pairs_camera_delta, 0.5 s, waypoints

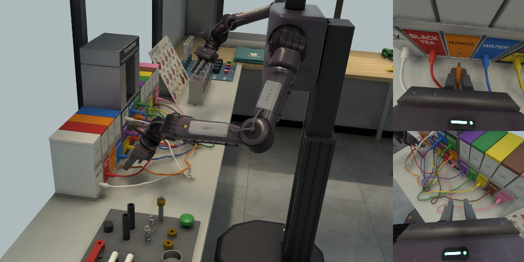R -6 -279 1962, -54 83 -9, -66 -36 66, 24. L -253 126 1538, -64 65 41, 15 -42 89, 14. Base. Camera 1620, 5 -90 -44

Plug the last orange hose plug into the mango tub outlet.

R: position x=+0 y=+0 z=+0 | L: position x=-32 y=-5 z=+4 rotation rx=+0.2 ry=-0.2 rz=+0.4 grip=-14 | base forward=+0 left=+0 turn_left=+0.0
